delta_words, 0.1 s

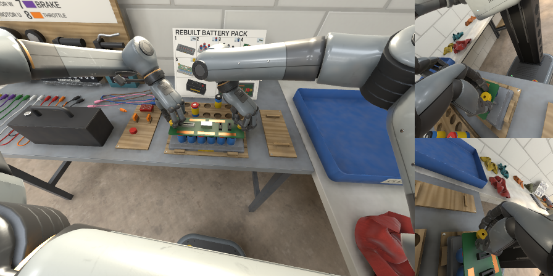R 119 387 372, 0 100 -1, 77 0 -63, 22, tips 17 28 123, 25 66 125, 6 65 125, -13 40 66. L -124 388 384, 1 100 -1, -77 1 64, 22, tips 17 -27 124, 25 -66 124, 6 -65 124, -13 -40 67. Base. Head 9 52. Camera 496, 0 78 62, 100 0 0

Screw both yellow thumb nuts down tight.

R right 1 cw 12 close 3t500503500i500501500m500501500r500500500 L right 0 cw 13 close 4t500500500i500504500m500505500r500500499 B500500500
